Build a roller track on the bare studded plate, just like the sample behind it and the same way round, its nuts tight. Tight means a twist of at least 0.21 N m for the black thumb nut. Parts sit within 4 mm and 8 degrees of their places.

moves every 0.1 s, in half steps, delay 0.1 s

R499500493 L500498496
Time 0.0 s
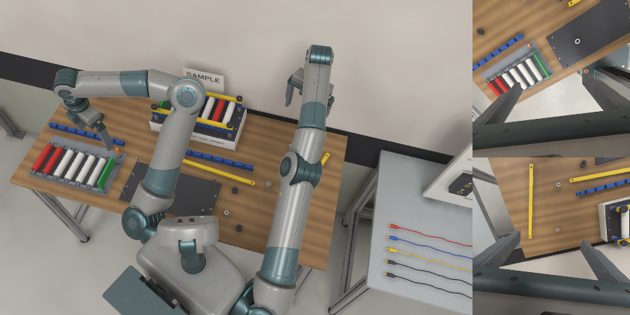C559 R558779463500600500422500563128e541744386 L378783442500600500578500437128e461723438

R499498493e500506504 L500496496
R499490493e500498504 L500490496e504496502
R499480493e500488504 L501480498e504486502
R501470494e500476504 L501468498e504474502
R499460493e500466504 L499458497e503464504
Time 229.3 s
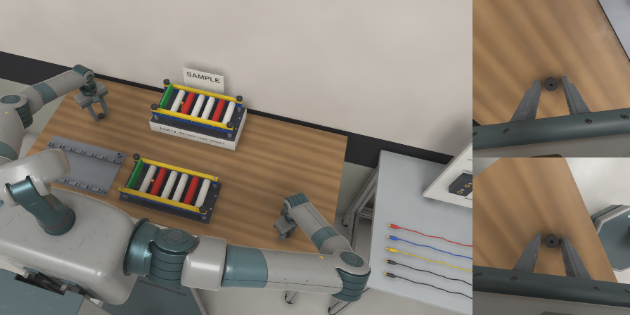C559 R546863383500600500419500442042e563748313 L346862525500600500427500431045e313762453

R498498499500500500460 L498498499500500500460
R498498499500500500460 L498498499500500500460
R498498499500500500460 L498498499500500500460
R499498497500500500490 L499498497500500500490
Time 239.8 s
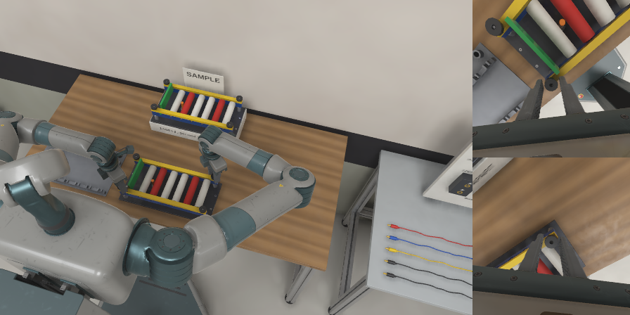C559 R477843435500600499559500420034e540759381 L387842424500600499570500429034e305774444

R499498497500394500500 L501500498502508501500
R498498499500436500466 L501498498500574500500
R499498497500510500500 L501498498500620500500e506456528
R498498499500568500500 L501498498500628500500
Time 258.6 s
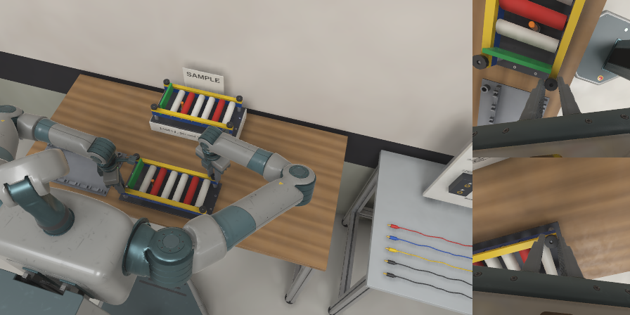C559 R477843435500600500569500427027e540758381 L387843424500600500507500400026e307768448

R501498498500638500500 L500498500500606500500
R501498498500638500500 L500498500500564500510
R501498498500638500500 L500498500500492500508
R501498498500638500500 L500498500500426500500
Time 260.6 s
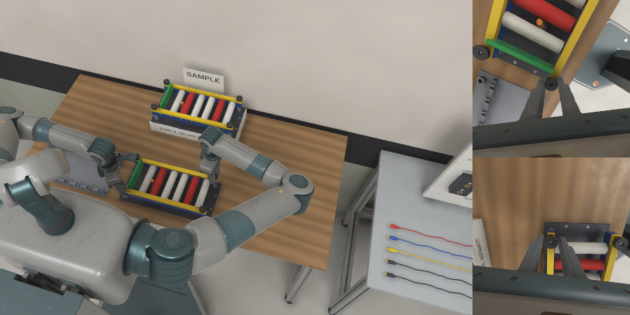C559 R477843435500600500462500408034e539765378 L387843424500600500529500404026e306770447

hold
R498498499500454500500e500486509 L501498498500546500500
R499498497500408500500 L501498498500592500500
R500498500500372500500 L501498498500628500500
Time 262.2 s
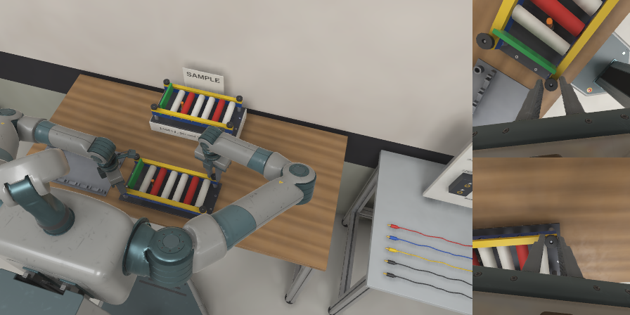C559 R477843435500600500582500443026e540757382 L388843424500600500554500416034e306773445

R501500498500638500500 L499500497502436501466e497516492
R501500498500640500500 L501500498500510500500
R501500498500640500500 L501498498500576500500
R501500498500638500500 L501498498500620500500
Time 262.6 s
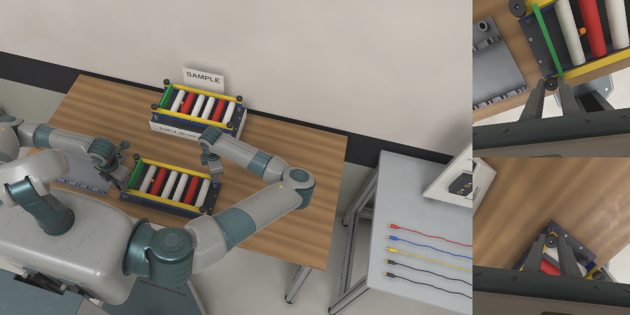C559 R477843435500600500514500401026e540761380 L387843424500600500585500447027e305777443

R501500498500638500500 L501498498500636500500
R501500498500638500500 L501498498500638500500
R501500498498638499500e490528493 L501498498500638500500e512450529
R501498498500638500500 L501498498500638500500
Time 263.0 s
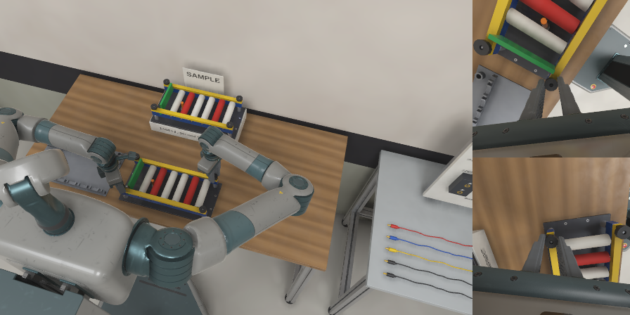C559 R477843435500600500437500422026e539767377 L387843424500600500527500404027e306770447

R499498497500632500500 L500498500500632500500
R499498497500606500500 L500498500500604500500
R499498497500564500510 L498498499500564500510
R499498497500494500508 L500498500500492500508
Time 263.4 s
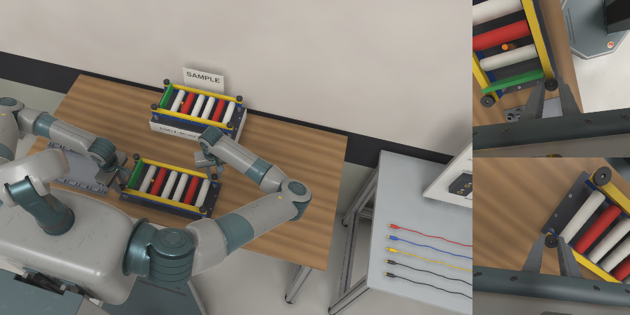C559 R477843435500600500401500488026e538772376 L388843424500600500453500412027e309762451

R499498497500432500500 L499498497500426500500
R499498497500390500500 L499498497500380500500
R498498499500374500500e508466515 L498498499503364499500e489542478
R499498497500372500500 L498498499502362501500
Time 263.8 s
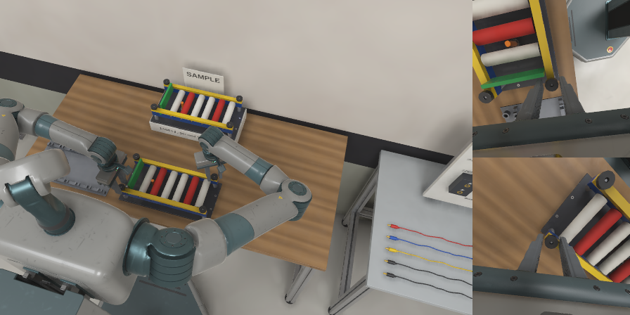C559 R477843435500600500406500467034e538771376 L388843424500600499476499403035e308765450

R500498500500372500500 L499498497502362501500
R501498498500372500500 L499500497500362500500
R499498497500370500500 L499500497500368500500
R499498497500370500500 L499500497501394498500e494530481
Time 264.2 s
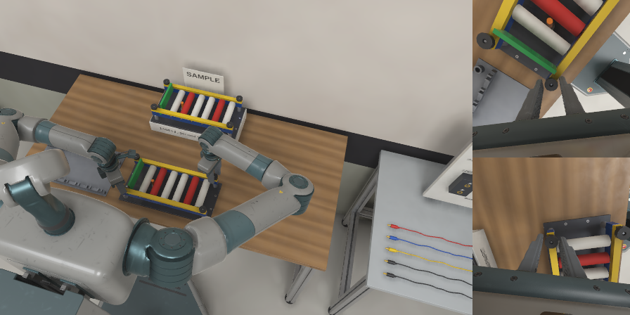C559 R477843435500600500454500411034e539765378 L388843424500600500554500416035e306773446

R499498497500370500500 L499500497500436500466
R500498500500372500500e502468514 L501498498500510500500
R500498500499372502500 L501498498500574500500
R501498498500372500500 L501498498500620500500
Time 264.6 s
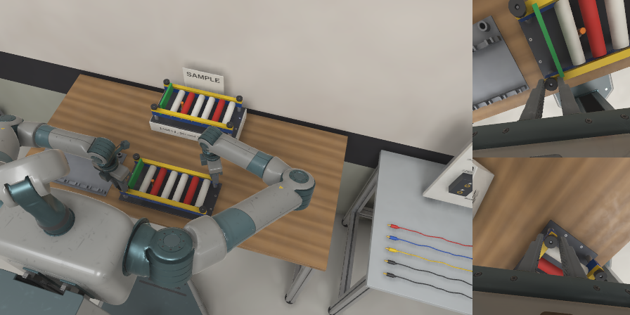C559 R477843435500600500529500404034e540761380 L387843424500600500585500447027e305776443

R499498497500378500500 L501498498500636500500
R499498497500412500500 L501498498500640500500
R498498499499458502466 L501498498500638500500
R501500498500528500500 L501498498500638500500e511452526
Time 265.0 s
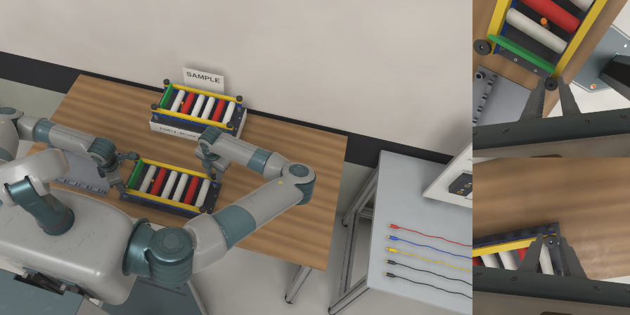C559 R477843435500600500584500446034e540756382 L387843424500600500527500404027e306770447

R501500498500584500500 L500498500500632500500
R501500498502622501500 L500498500500604500500
R501500498500636500500e498526490 L500498500500564500510
R501500498500638500500 L500498500500490500508
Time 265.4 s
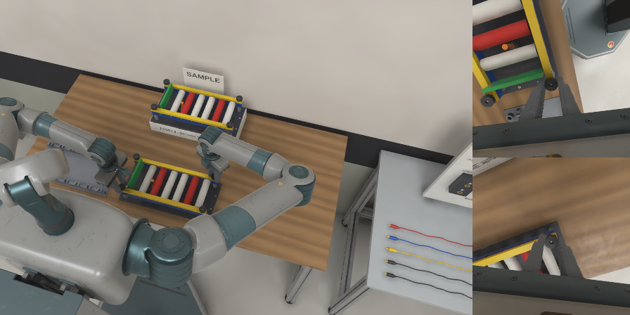C559 R477843435500600500563500422026e540758381 L387843424500600500453500412026e309762451

R501500498500638500500 L499498497500426500500
R501498498500638500500 L497500496500380500500
R501498498500640500500 L499498497501366498500e487540477
R501498498498640499500 L499500497500362500500
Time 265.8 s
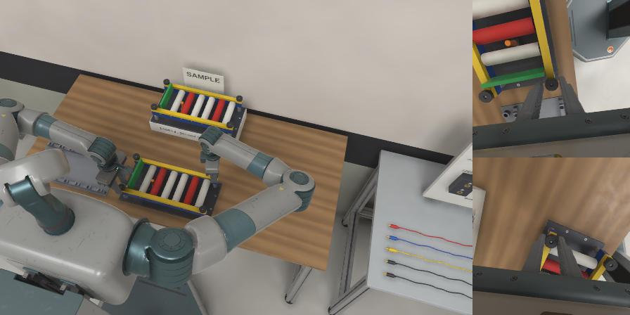C559 R477843435499600500486500401026e540763379 L388843424500600500476500403035e308765450

R501498498498634499500 L501498498500362500500
R499500497498606499500 L499500497500362500500
R498500499501570498500e496512500 L498500499502368501500
R500500500500534500500 L498500499502394501500
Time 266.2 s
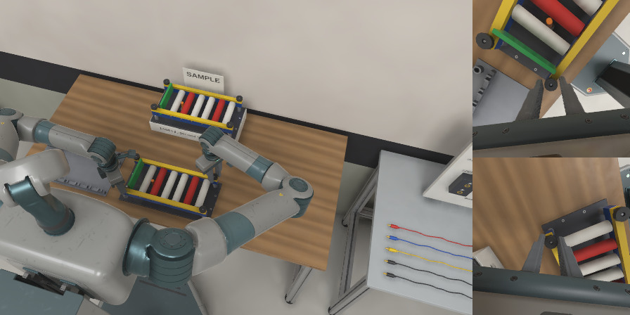C559 R477843435500600500421500439027e539769377 L388843424500600500554500416035e306772445

R501500498500514500500 L501500498500436500466
L501498498500510500500e502490505
L501498498500576500500e504468518
L501498498500620500500
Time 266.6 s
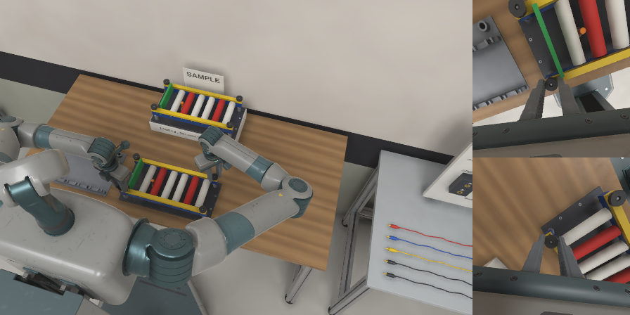C559 R477843435500600500413500451027e539769377 L387843424500600500585500447027e305777443

L501498498500626500500
L501498498500592500500
hold
L501498498500516500500
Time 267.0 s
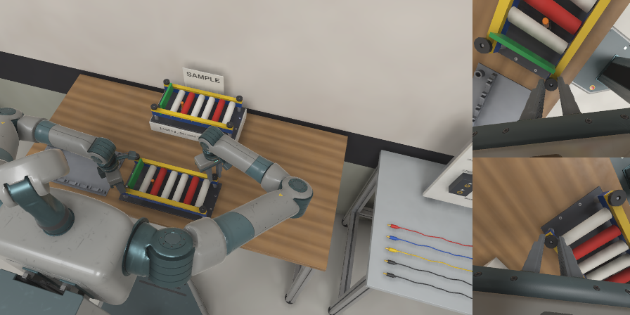C559 R477843435500600500413500451027e538769377 L387843424500600500534500406026e306770447

hold
hold
R501500498500510500500 L501498498500546500500
R501500498500520500500 L501498498500590500500e505464521
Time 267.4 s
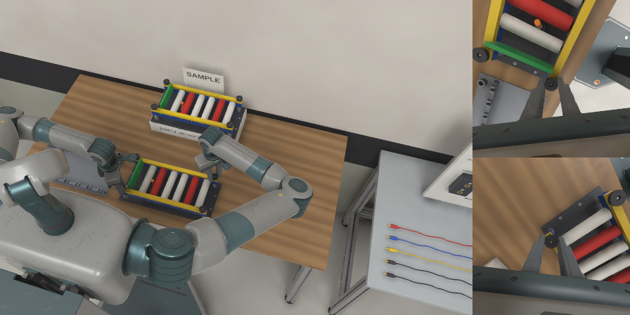C559 R477843435500600500413500451027e539769377 L387843424500600500527500404026e307770447

R501500498500526500500 L501498498500626500500
R500500500500528500500 L500498500500628500500
R500498500501522498500 L500498500500596500500
R500498500501516498500 L500498500500558500500
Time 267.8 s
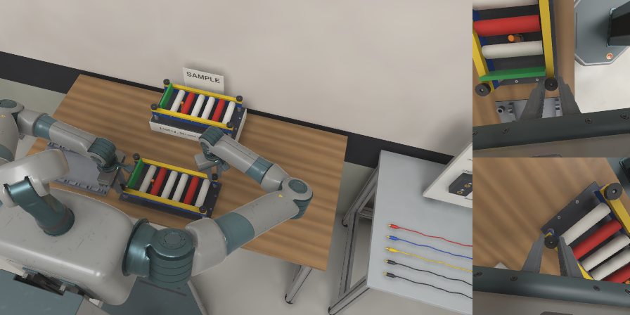C559 R477843435500600500408500462027e538770376 L387843424500600500468500405026e308764450

R500498500500512500500 L500498500500526500500
R500498500500510500500 L500498500500516500500
R500498500500510500500 L500498500500512500500
R501498498500510500500 L500498500500504500510
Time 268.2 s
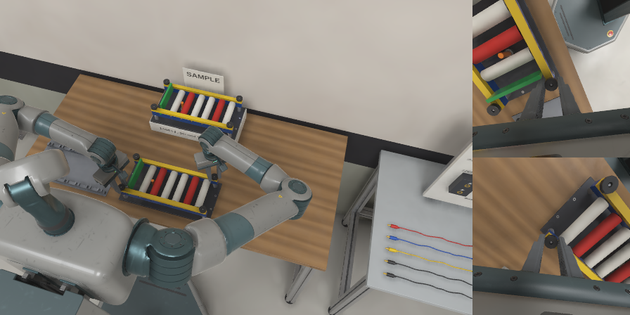C559 R477843435500600500405500469027e538770376 L387843424500600500443500418026e309761451

R501498498500516500500 L500498500500462500508
R501498498500522500500 L499498497500414500500
R501498498501526498500 L497498496500376500500
R501498498501528498500 L499498497500364500500e486540479
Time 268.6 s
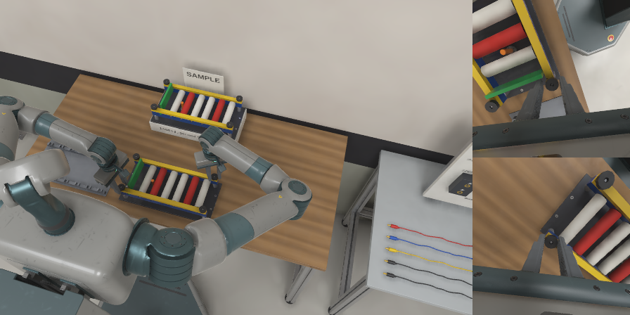C559 R477843435500600499403499477027e538771376 L388843424500600500457500410034e308763451

R501498498501528498500 L499500497500362500500
R501500498500528500500 L501500498500362500500
R500500500500528500500 L499500497500362500500
R501500498500526500500 L498498499502370501500
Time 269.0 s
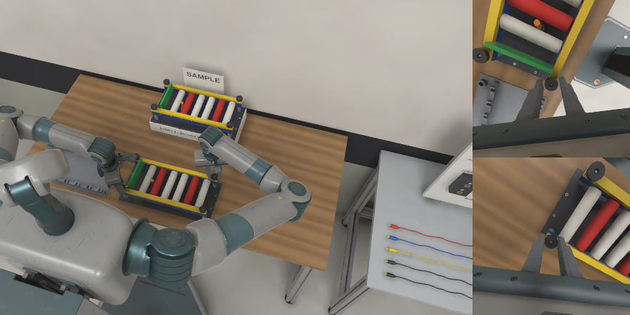C559 R477843435500600500400500492027e537772376 L388843424500600500536500407034e306770447

R501498498500494500500 L499498497500538500500
hold
hold
L501498498
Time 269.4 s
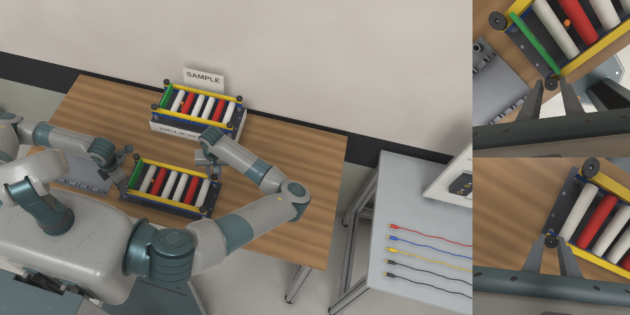C559 R477843435500600500400500496027e537772376 L387843424500600500560500420034e306774445

hold
R499498497501498498510 L499500497500518500466
L501500498500554500500e506476514
R499498497 L501500498503590499500
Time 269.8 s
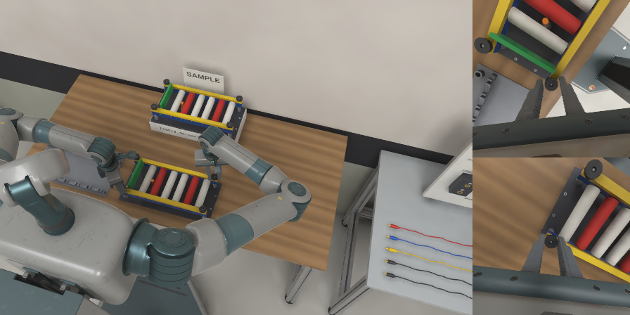C559 R477843435500600499400500494036e537772376 L387843424500600499538499407027e306771446

L501500498503612499500
R500492500 L501498498500620500500
R498478499 L501498498500622500500
R499466497 L501498498500604500500
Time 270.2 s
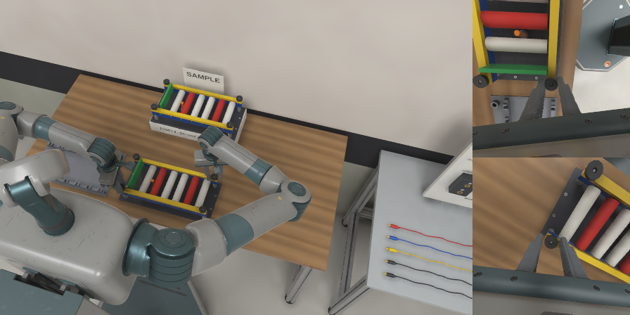C559 R477843435501600500400501493036e537772376 L387843424500600500481500402026e307765449

R500462496 L501498498500568500500
R500468496 L500498500500514500510
L500498500500448500508
L498498499500398500500e489528486
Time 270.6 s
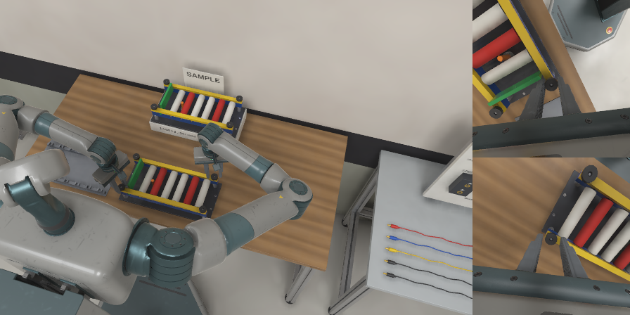C559 R477838435500600500400500493036e538770376 L388843424500600500440500420037e309761451

L499500497500370500500
L499500497502364501500
L499500497502362501500
L499498497502362501500
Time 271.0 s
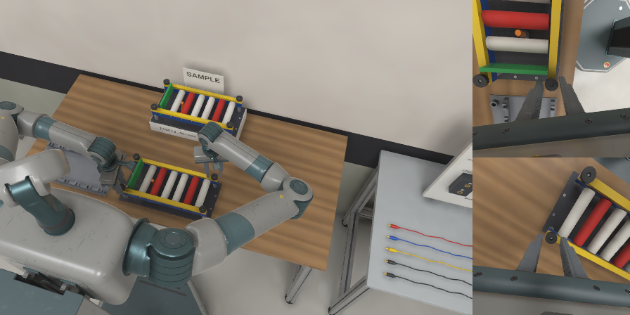C559 R477837435500600500400500493036e538770377 L388843424500600500501500400034e307767448

L499498497501362498500e490540475
L499500497501378498500
L498502499500408500500
L499502497500462500466
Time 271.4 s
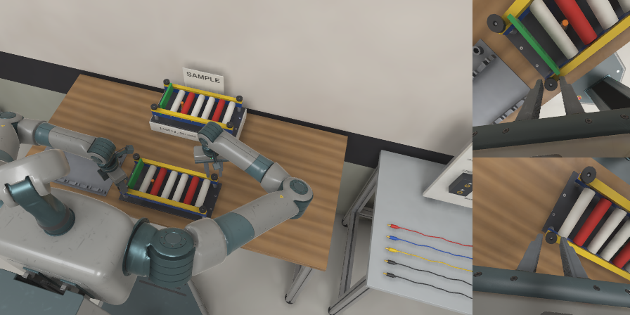C559 R477837435500600500400500493036e538770377 L388843424500600500573500432034e305775444

L501500498500530500500
L501500498500584500500
L501498498500614500500
L501498498500622500500
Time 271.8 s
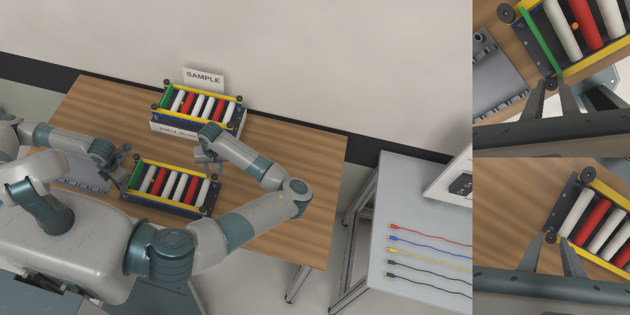C559 R477837435500600500400500493036e538770377 L387843424500600500573500432027e305775444

L501498498500624500500e510456525
L501498498500624500500
L499498497500624500500
L499498497500606500500
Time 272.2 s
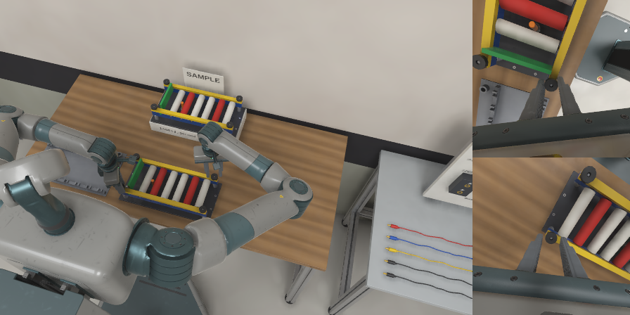C559 R477837435500600500400500493036e538770377 L388844424500600500510500400027e307768448

L499498497500570500500
L499498497500534500500
hold
hold
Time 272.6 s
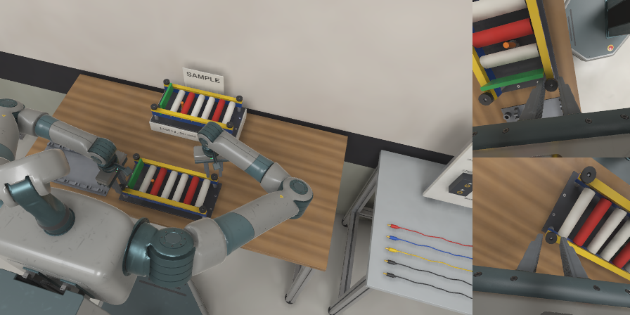C559 R477837435500600500400500493036e538770377 L388844424500600500463500407027e308764450

hold
L498498499500458500510
L498498499500412500508e493524487
L498498499500376500500
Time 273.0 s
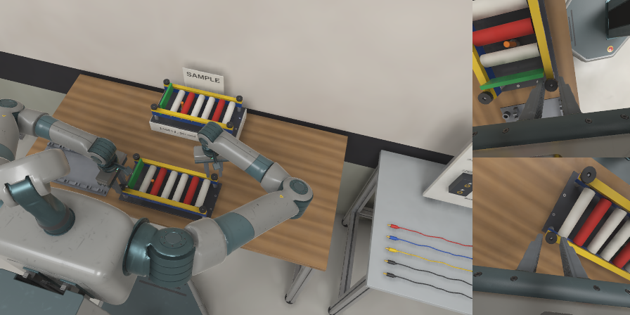C559 R477837435500600500400500493036e538770377 L388844424500600500472500404037e308764450

L499498497500374500500
L501498498500408500500
L501500498502454501466
L501500498502512501500
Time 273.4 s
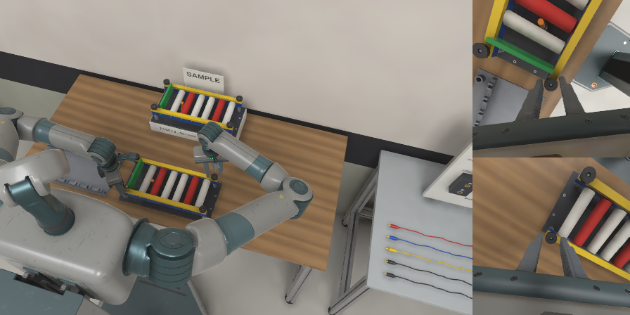C559 R477837435500600500400500493036e538770377 L387843424500600499537500407028e306771447

L501500498501554498500
L501500498501580498500
L499500497500584500500e507468517
L497498496500562500500
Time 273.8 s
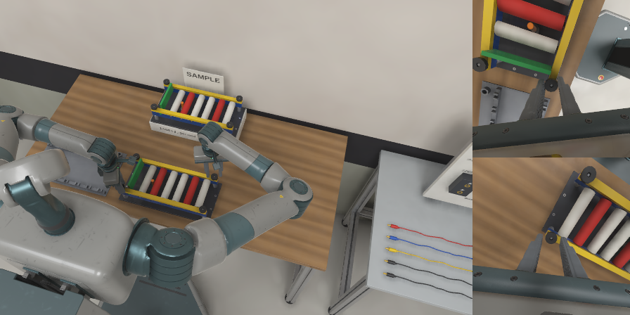C559 R477837435500600500400500493036e538770377 L388844424500600500509500400027e306769447

L499498497500538500500
hold
hold
hold
